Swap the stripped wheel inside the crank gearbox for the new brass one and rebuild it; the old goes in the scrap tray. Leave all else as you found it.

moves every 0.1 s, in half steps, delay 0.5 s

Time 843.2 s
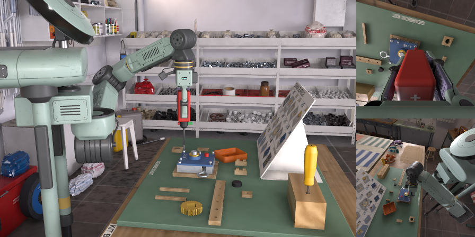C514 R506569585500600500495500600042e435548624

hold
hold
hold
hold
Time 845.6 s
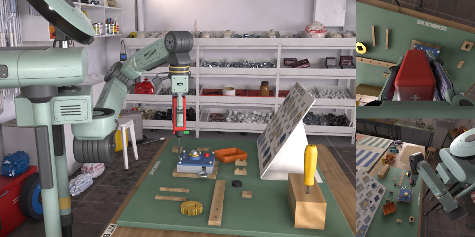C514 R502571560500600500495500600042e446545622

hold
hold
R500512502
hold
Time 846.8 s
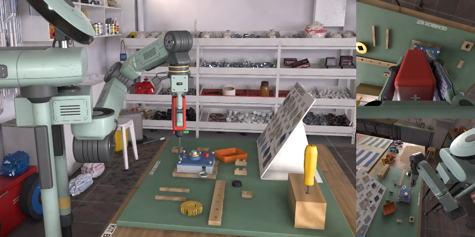C514 R502570559501600500495500600042e446545622

hold
hold
hold
hold
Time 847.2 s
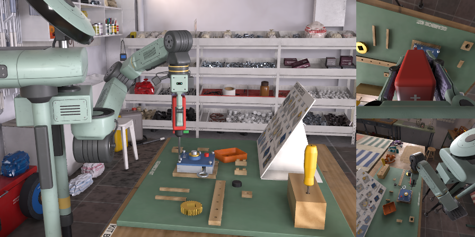C514 R502570559501600500495500600042e447544621

R500510500
hold
hold
hold
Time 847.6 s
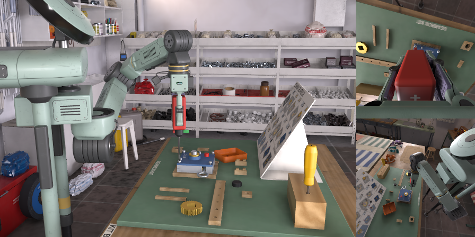C514 R502570559501600500495500600042e446545621

R500512502
hold
R500512502
R500510502
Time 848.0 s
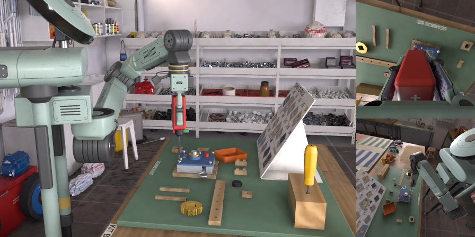C514 R502569559501600500495500600042e447544621

hold
hold
R500512500
hold
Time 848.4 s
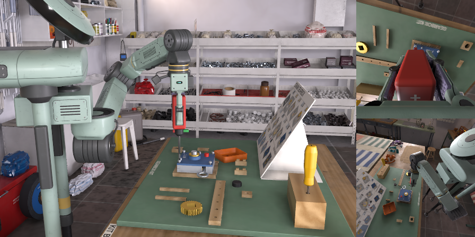C514 R502569559501600500495500600042e447544621

hold
hold
hold
hold
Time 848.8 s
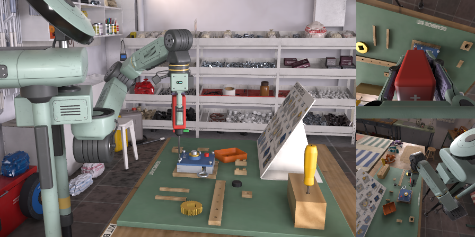C514 R502569560500600500495500600042e447544621

hold
hold
hold
hold
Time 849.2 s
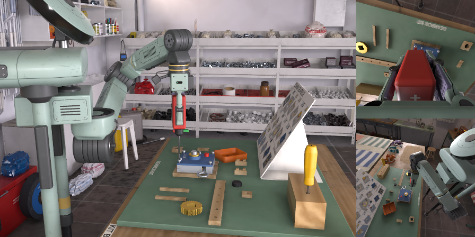C514 R502569560501600500495500600042e447544621

R500490500
R504470498500496502500
R516462488500482500500e528480485
R529466473500464500500e542474479
